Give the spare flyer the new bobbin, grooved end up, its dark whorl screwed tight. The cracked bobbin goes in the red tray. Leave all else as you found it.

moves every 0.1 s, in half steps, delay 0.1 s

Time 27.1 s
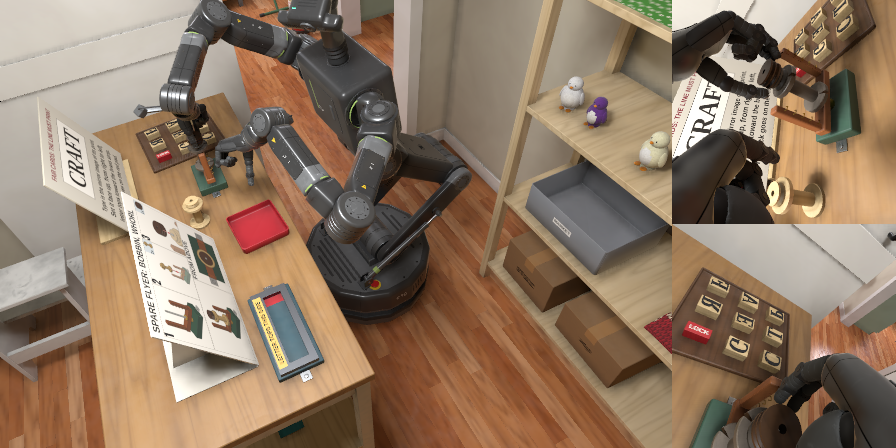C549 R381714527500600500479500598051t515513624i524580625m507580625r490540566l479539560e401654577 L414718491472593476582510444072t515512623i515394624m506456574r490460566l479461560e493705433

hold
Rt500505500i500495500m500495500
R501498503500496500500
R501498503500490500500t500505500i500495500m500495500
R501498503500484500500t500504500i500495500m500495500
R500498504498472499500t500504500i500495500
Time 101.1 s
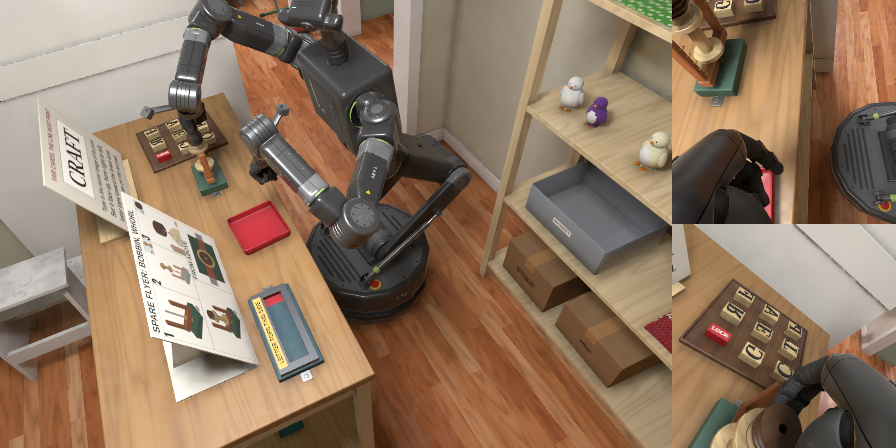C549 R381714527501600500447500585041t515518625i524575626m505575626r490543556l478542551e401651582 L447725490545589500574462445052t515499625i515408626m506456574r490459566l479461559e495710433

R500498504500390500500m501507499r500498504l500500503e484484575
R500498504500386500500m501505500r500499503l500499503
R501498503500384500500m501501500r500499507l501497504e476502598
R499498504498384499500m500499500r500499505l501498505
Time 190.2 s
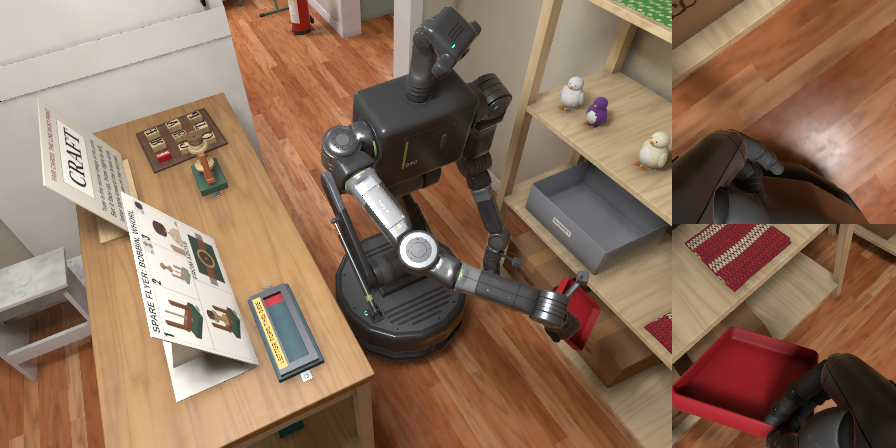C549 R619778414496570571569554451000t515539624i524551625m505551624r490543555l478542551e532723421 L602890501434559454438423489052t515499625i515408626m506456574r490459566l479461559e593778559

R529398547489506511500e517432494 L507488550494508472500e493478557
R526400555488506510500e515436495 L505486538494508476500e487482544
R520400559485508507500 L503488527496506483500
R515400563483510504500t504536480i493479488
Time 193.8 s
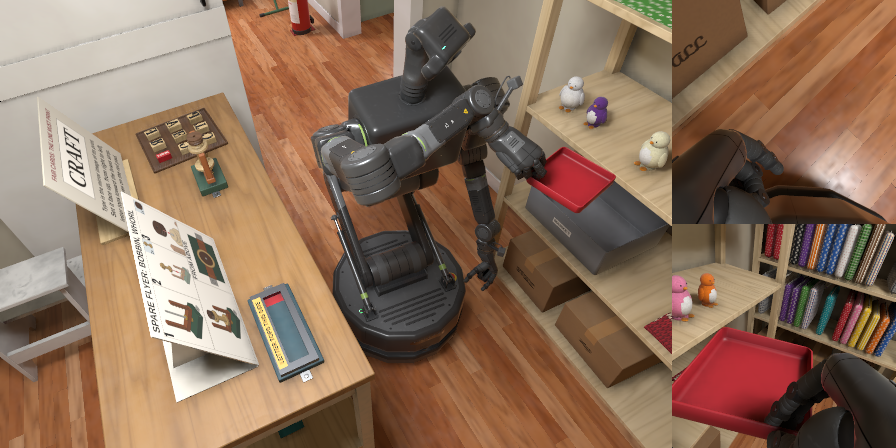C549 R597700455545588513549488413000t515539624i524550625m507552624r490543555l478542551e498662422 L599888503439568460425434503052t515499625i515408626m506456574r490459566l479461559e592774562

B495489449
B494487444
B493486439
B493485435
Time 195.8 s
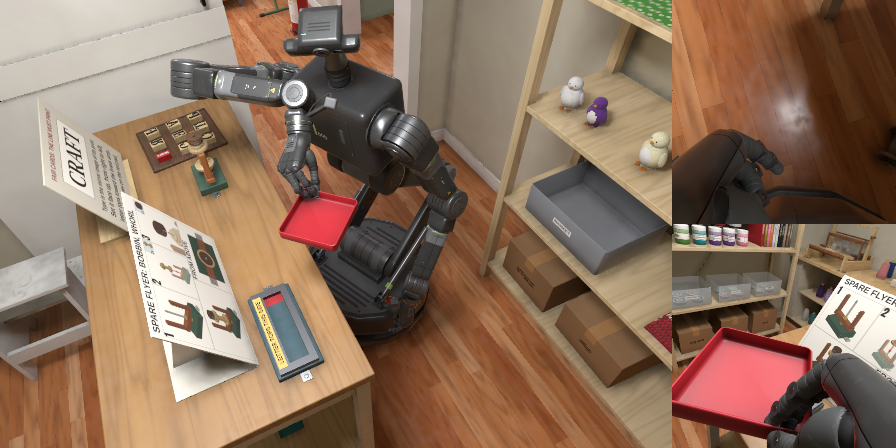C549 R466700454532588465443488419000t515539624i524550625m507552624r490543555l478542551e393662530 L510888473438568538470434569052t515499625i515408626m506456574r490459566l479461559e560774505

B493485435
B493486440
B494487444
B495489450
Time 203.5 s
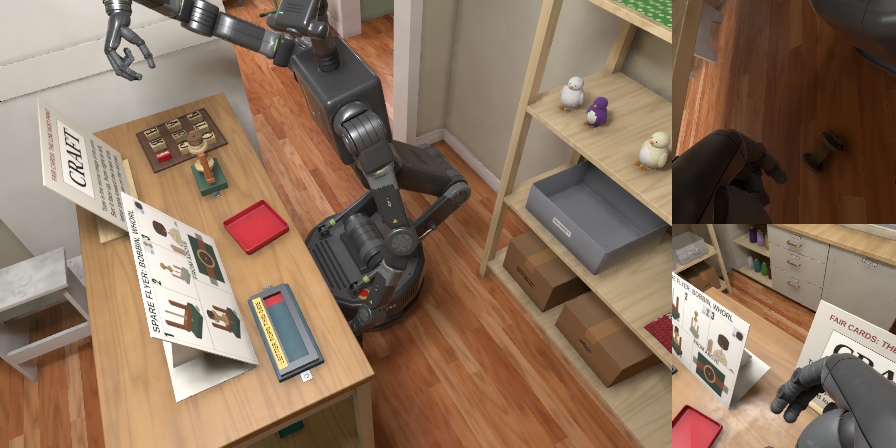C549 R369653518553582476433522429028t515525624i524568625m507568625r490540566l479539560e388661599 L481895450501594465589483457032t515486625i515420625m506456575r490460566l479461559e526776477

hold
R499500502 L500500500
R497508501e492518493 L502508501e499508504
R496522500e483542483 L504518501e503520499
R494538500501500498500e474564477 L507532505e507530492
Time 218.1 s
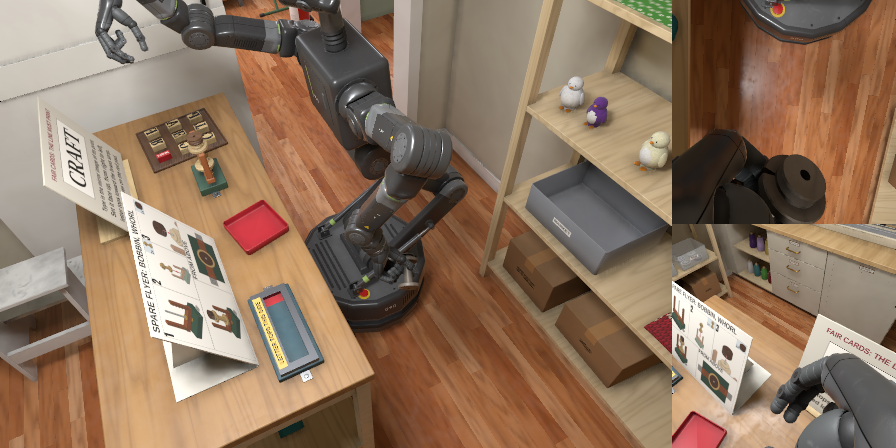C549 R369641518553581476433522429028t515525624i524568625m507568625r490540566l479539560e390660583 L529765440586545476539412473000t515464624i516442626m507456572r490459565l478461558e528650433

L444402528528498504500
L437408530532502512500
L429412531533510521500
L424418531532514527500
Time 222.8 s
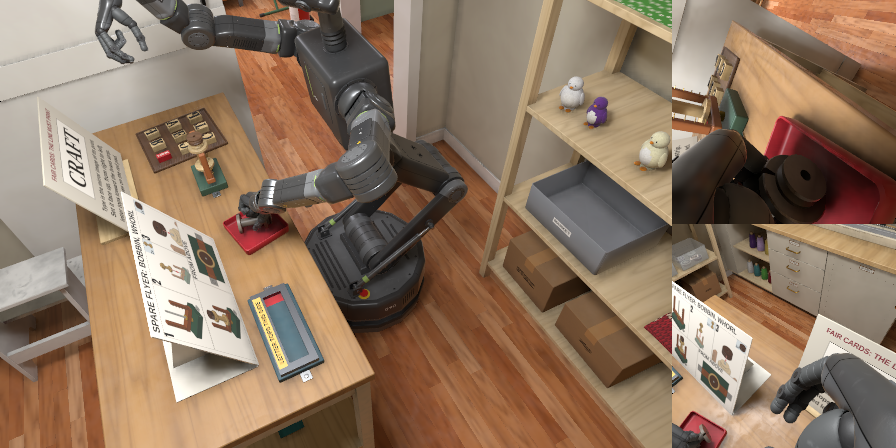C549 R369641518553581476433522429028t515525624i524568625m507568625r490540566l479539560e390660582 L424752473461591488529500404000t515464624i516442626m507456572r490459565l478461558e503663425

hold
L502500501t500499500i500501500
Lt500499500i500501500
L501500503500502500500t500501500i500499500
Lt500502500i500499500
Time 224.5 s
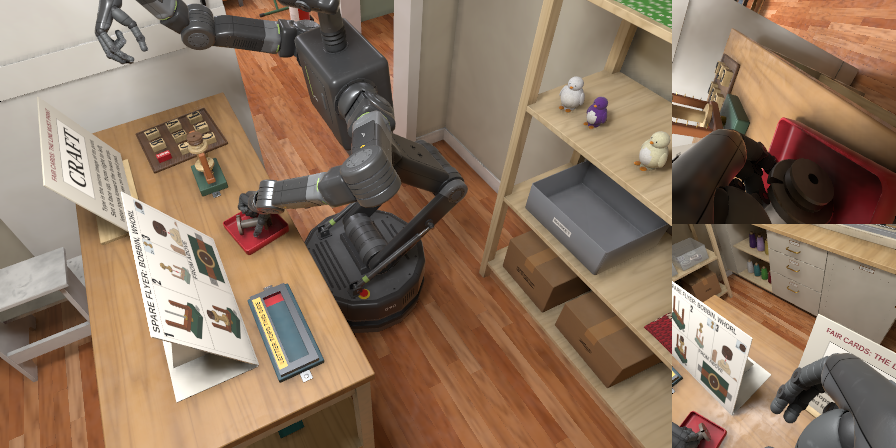C549 R369641518553581476433522429028t515525624i524568625m507568625r490540566l479539560e390660582 L424748473460591490525500403040t515491624i515416626m506457576r490459566l478461559e507664424

L501436503
L504422500
L517418489
L532420478498500499500
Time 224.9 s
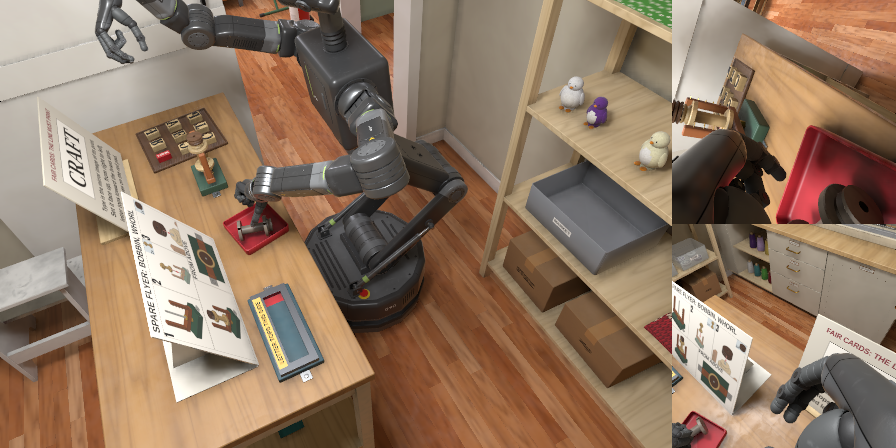C549 R369641518553581476433522429028t515525624i524568625m507568625r490540566l479539560e390660583 L424735473460591490525500403040t515491624i515416626m506457575r490459566l478461559e515661426

L549430465
L561438457
L564448454
L559452456
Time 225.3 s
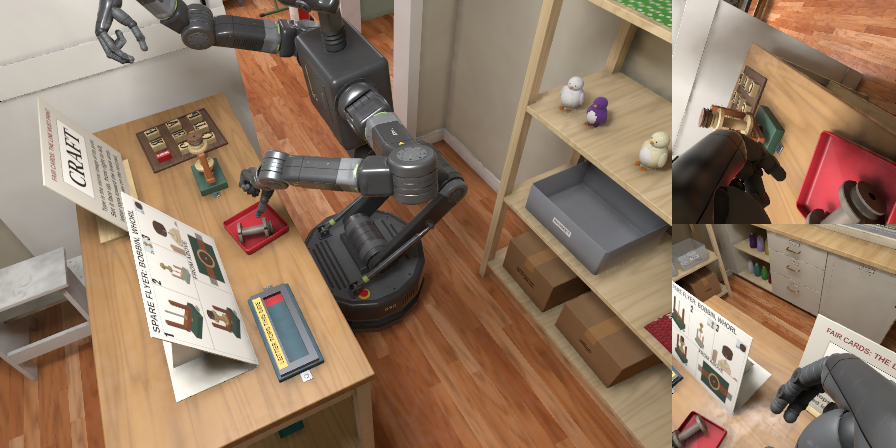C549 R369641518553581476433522429028t515525624i524568625m507568625r490540566l479539560e390660582 L435721465459591489525500403040t515491624i515416626m506457575r490459566l478461559e533677426

L547462466
L533472474
L518486487
L508494497
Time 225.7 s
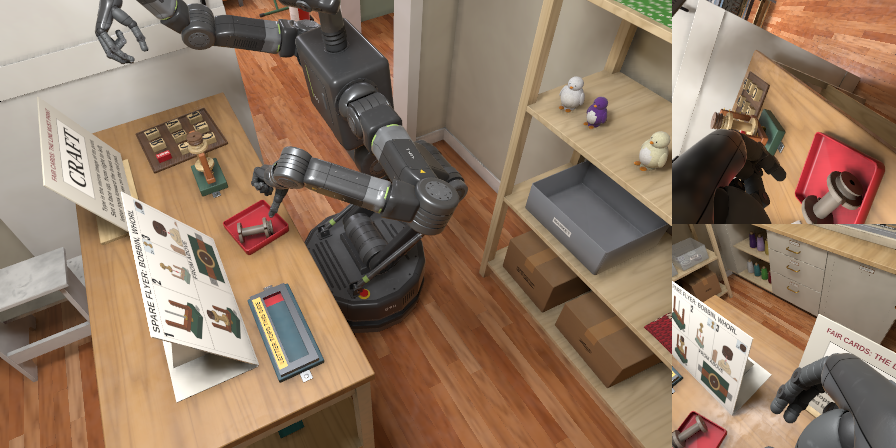C549 R369641518553581476433522429028t515525624i524568625m507568625r490540566l479539560e390660583 L443715458459591490525500403040t515491624i515416626m506457575r490459566l478461559e536694426

hold
hold
hold
hold
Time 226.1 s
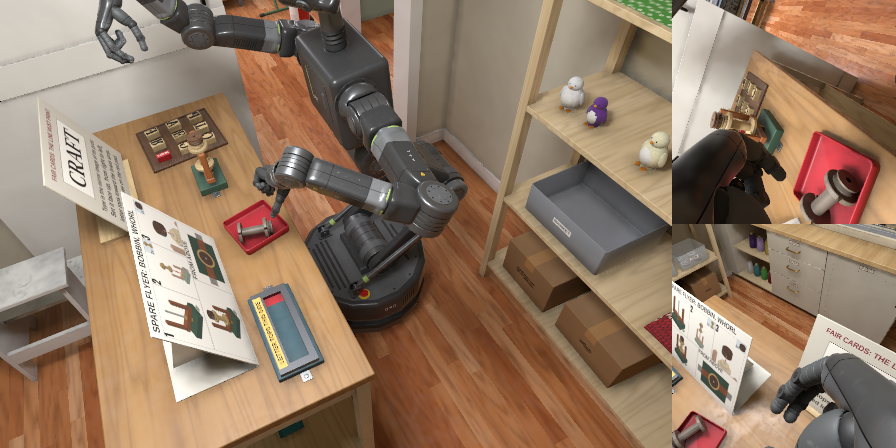C549 R369641518553581476433522429028t515525624i524568625m507568625r490540566l479539560e390660583 L444714458460591489525499403040t515491624i515416626m506457575r490459566l478461559e536694426

hold
hold
hold
hold
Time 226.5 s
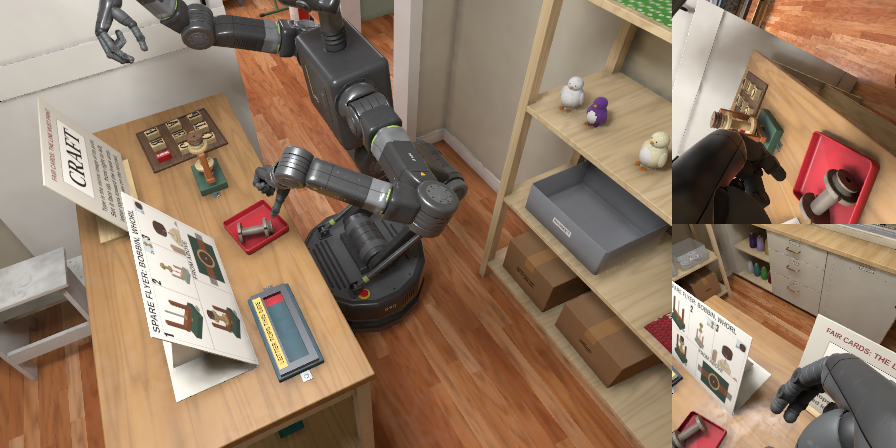C549 R369641518553581476433522429028t515525624i524568625m507568625r490540566l479539560e390660583 L443714457460591489525499403040t515491624i515416626m506457575r490459566l478461559e536694426

hold
hold
hold
hold
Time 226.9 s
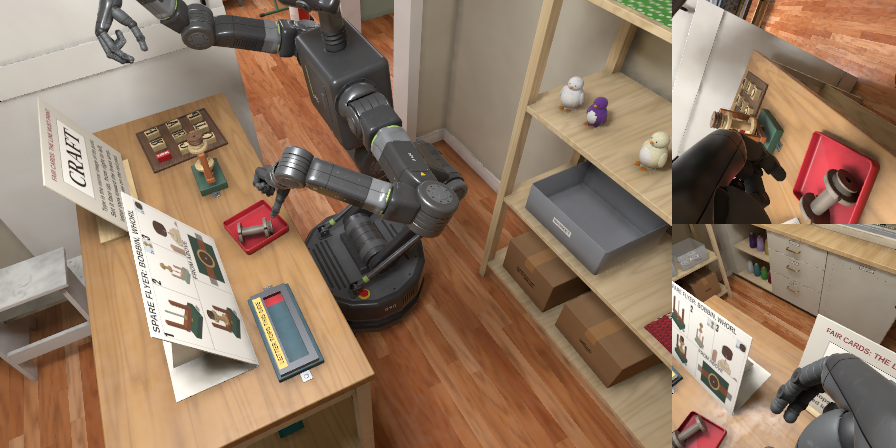C549 R369641518553581476433522429028t515525624i524568625m507568625r490540566l479539560e390660583 L443714457460591489525499403040t515491624i515416626m506457575r490459566l478461559e536694426

done
